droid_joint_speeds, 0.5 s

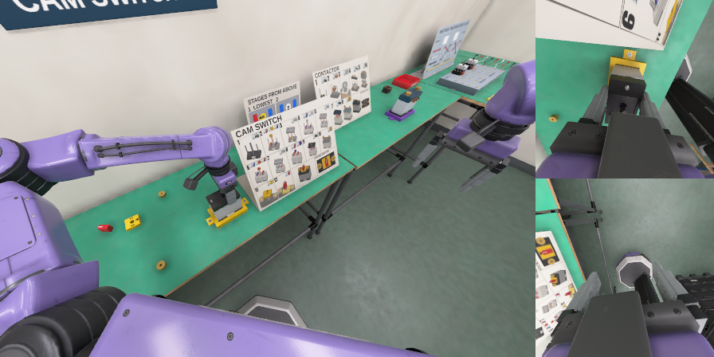R joints 149 60 44 97 77 117 -152, 480 -360 258, 0 0 -100, -64 -76 0, 94. L joints 119 55 62 120 -49 -94 43, 434 199 103, 0 0 -100, -71 -71 0, 56. Torso joints 727. Base. Camera 126 12 588, 63 10 -77, 16 -99 0

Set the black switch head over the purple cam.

[0.00, 0.00, 0.00, 0.00, 0.00, 0.00, 0.00, 0.00, 0.02, 0.00, 0.00, 0.00, 0.02, -0.01, 0.00, 0.25, 0.000, 0.000, 0.000, 0.000]
